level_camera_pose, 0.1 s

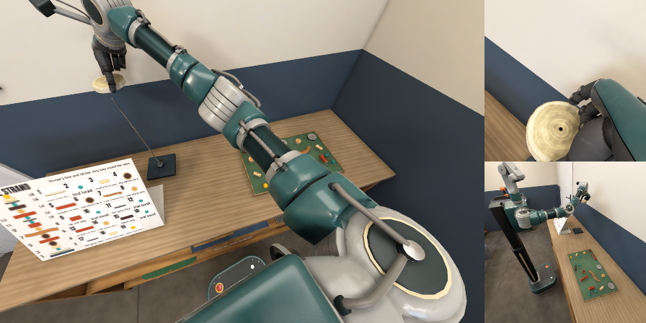R -413 267 493, -31 93 -22, -60 -1 80, 58, tips 16 -3 124, 15 95 125, 6 45 63, -10 43 56, -22 42 50. Base. Head -28 55. Camera 687, 0 82 57, 100 0 0
R397567373469593478440499580058t500500500i500500500m500500500r500500500l500500500 B500500500 E500500

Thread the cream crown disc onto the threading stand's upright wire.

R399567367469593478440499580043t500522501i501476501r500499500
